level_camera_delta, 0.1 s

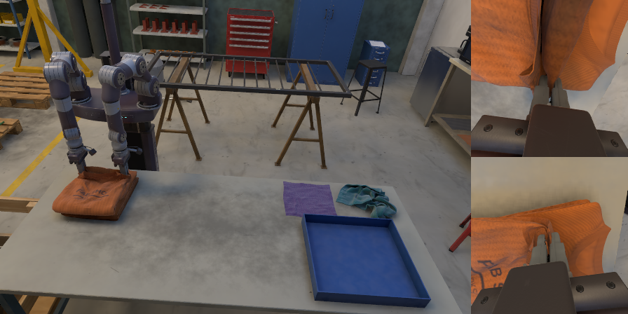R -725 1023 1254, 0 100 0, 4 0 100, 8. L -513 1025 1249, 0 100 0, 5 0 100, 8. Base. Camera 1952, 3 58 81, 100 -5 0

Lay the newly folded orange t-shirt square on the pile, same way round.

R500502502500500500498 L501502502500500500497 B500500500
